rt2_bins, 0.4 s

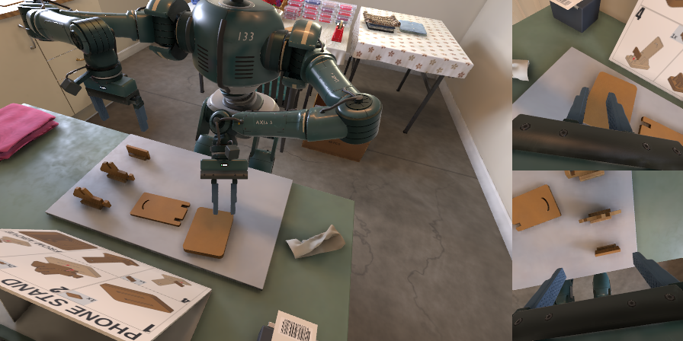R 373 -186 1001, 0 0 -100, 0 -100 0, 110. L 485 145 910, 70 27 -66, 35 -94 -1, 30. Base. Camera 803 278 1418, -67 -14 -73, -29 95 9

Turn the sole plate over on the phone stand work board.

0 128 128 128 128 128 128 0 131 105 126 135 110 89 185 128 128 128
